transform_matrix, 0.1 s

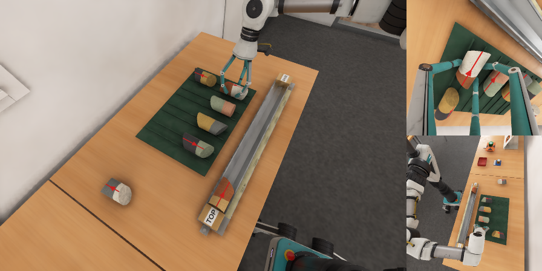R 545 -490 27, 3 25 -97, 14 96 25, 50, tips 0 -40 200, 19 17 199, -22 18 200. Base. Camera 445 49 584, 21 -46 -86, -92 -39 -1
matrix: -0.990 0.135 0.033 0.545 0.139 0.959 0.248 -0.490 0.002 0.250 -0.968 0.027; gripper: 0.050; thumb: 0.000 -0.040 0.200; index: 0.019 0.017 0.199; middle: -0.022 0.018 0.200
base: 0.000 0.000 0.000

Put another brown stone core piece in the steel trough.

matrix: -0.991 0.127 0.030 0.546 0.131 0.960 0.249 -0.488 0.003 0.251 -0.968 0.049; gripper: 0.035; thumb: 0.000 -0.014 0.195; index: 0.016 0.000 0.196; middle: -0.024 0.005 0.199
